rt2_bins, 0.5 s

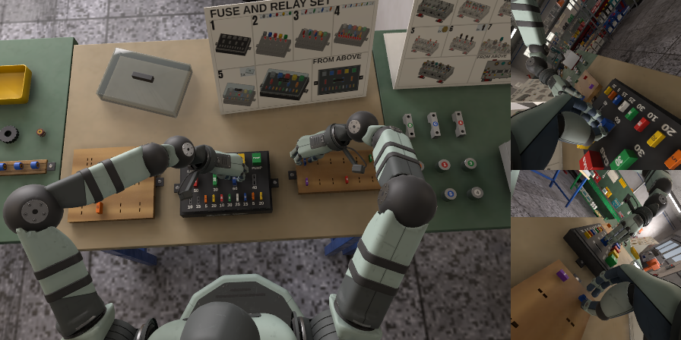R 501 -209 905, -1 8 -100, -1 100 8, 14, tips 12 26 105, 20 53 105, 5 53 105, -8 34 55. L 454 -21 929, 1 -6 -100, -1 100 -6, 3, tips 12 -32 104, 19 -48 105, 3 -48 105, -8 -36 47. Base. Camera 159 -68 1897, 31 -1 -95, -4 -100 -1

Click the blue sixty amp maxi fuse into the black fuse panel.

0 128 128 123 128 128 127 211 128 128 128 128 128 128 128 128 128 128 128 128 128 129 123 128 128 128 255 128 128 128 128 128 128 128 128 128 128 128 128 128 128 128
